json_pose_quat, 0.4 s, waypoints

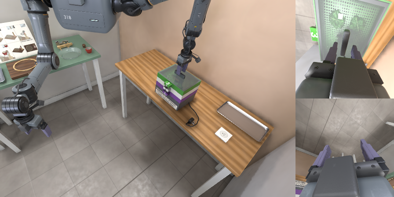R 516 -148 159, 0 0 -100, 0 -100 0, 94. L -16 576 248, -1 0 -100, -71 71 1, 44. Base. Camera 872 386 876, -69 -1 -73, -10 99 7
{"right": {"position": [0.516, -0.148, 0.159], "rotation": [0.000, 1.000, 0.000, 0.000], "gripper": 0.094}, "left": {"position": [-0.016, 0.576, 0.248], "rotation": [0.002, 0.382, -0.924, -0.003], "gripper": 0.044}, "base": [0.000, 0.000, 0.000]}

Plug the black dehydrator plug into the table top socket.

{"right": {"position": [0.516, -0.147, 0.160]}, "left": {"position": [-0.016, 0.575, 0.276], "rotation": [0.002, 0.382, -0.924, -0.002]}}
